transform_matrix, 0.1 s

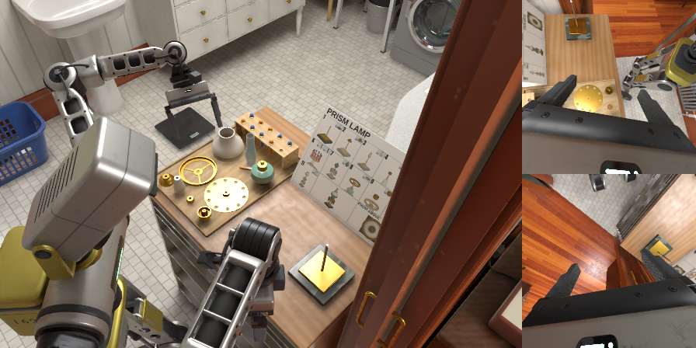R 388 -110 398, 0 0 -100, 0 100 0, 110. L 251 429 342, 23 -59 -77, -94 -35 -1, 110. Base. Camera 378 -453 1151, 3 66 -75, 100 -5 0
right matrix: -1.000 0.002 0.000 0.388 0.002 1.000 0.001 -0.110 0.000 0.001 -1.000 0.398; gripper: 0.110
left matrix: 0.266 -0.935 0.234 0.251 -0.728 -0.354 -0.588 0.429 0.633 -0.014 -0.774 0.342; gripper: 0.110
base: 0.000 0.000 0.000

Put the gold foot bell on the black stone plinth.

right matrix: -1.000 0.001 0.000 0.389 0.001 1.000 0.000 -0.110 0.000 0.000 -1.000 0.399
left matrix: 0.230 -0.958 0.173 0.236 -0.775 -0.287 -0.563 0.438 0.589 -0.004 -0.808 0.331
